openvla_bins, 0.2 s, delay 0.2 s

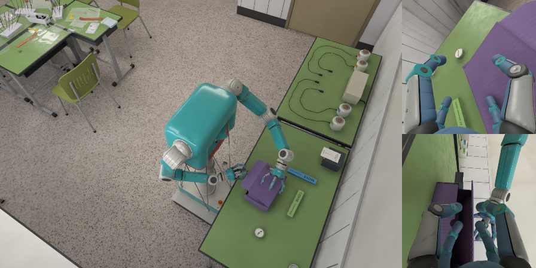R 281 233 1759, 97 -24 7, 11 13 -99, 36, tips 0 -25 123, 25 0 123, 0 25 123, -25 0 123. L 419 319 1648, -39 91 10, -86 -40 33, 100, tips 0 57 123, 56 0 123, 0 -57 123, -56 0 123. Base. Camera 2501, -4 -54 -84

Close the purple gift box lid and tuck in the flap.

128 128 128 128 128 128 73 128 128 128 128 128 128 128 128 128 128 128 128 128 128 128 128 128 128 203 128 128 128 128 128 128 128 128 128 127 128 127 128 128 128
